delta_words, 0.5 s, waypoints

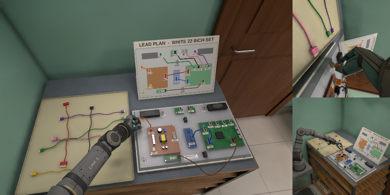R -32 705 358, 61 78 16, -9 -13 99, 0, tips 12 31 104, 13 50 105, 6 38 53. Base. Camera 1601, 0 81 59, 100 0 0

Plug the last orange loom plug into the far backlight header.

R right 1 down 4 tipaway 0t508528485i506472484m500500500 B500500500
